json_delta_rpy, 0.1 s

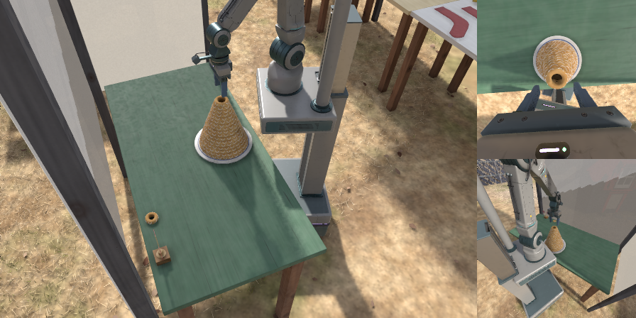R 330 140 307, 0 2 -100, 34 -94 -1, 68. Base. Camera 293 1309 1207, -2 -66 -75, -100 3 0

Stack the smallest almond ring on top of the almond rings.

{"base": {"forward": 0.0, "left": -0.1, "turn_left": 0.2}}
